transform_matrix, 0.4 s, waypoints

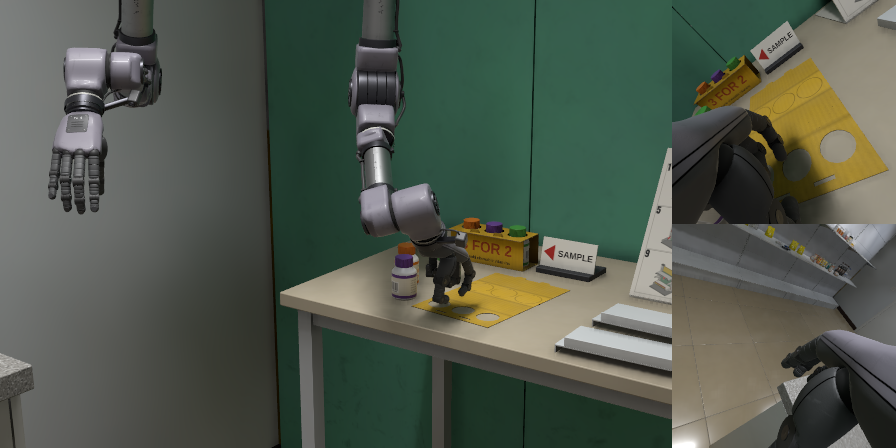R 330 -290 272, 0 0 -100, 100 0 0, 96, tips 15 -12 123, 26 105 124, 5 106 125, -16 106 122, -40 102 103. L 213 322 29, 0 0 -100, 82 -58 0, 23, tips 16 -20 109, 23 -72 110, 5 -44 74, -11 -40 67, -27 -37 60. Base. Camera 2057 34 676, -96 4 -26, 5 100 -2
right matrix: -0.001 1.000 0.004 0.330 1.000 0.001 -0.001 -0.290 -0.001 0.004 -1.000 0.272; gripper: 0.096; thumb: 0.015 -0.012 0.123; index: 0.026 0.105 0.124; middle: 0.005 0.106 0.125; ring: -0.016 0.106 0.122; little: -0.040 0.102 0.103
left matrix: 0.579 0.815 -0.001 0.213 0.815 -0.579 0.002 0.322 0.001 -0.002 -1.000 0.029; gripper: 0.023; thumb: 0.016 -0.020 0.109; index: 0.023 -0.072 0.110; middle: 0.005 -0.044 0.074; ring: -0.011 -0.040 0.067; little: -0.027 -0.037 0.060
base: 0.000 0.000 0.000

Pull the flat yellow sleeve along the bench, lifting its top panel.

left matrix: 0.584 0.812 -0.002 0.213 0.812 -0.584 0.000 0.320 -0.001 -0.002 -1.000 0.021; thumb: 0.016 -0.021 0.109; index: 0.023 -0.073 0.110; middle: 0.005 -0.044 0.075
